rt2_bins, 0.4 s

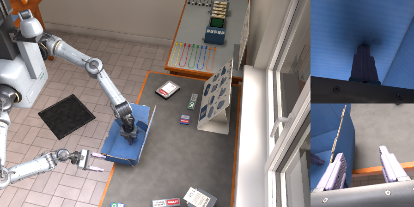R 486 -256 869, 88 18 -43, 7 -97 -24, 60. L 584 -28 765, 6 -5 -100, 100 -7 7, 0. Base. Camera 910 -1064 2310, -11 66 -74, 99 17 0

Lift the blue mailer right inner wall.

0 136 166 145 129 148 131 93 128 128 128 128 128 128 255 128 128 128
